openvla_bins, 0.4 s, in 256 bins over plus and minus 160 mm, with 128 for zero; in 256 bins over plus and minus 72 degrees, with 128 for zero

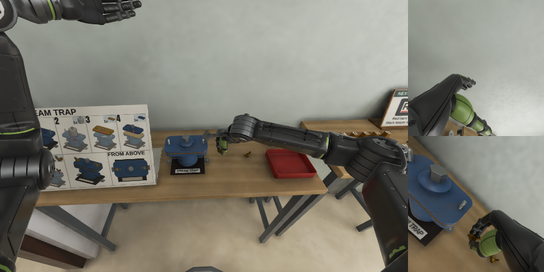R 74 57 656, 0 74 67, -21 -66 72, 9, tips 15 33 124, 24 57 126, 6 57 126, -10 43 56, -22 42 51. L -145 -300 310, 96 -26 12, 25 53 -81, 96, tips 15 12 123, 21 -106 124, 4 -106 125, -13 -107 122, -28 -104 102. Base. Head -2 43. Camera 558, 0 -73 -69

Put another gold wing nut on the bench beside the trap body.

128 152 150 128 128 128 0 128 128 128 128 128 128 128 128 128 128 128 128 128 128 128 128 128 128 128 128 128 255 128 128 128 128 128 128 128 128 128 128 128 128 128 128 128 128 128 128 128 128
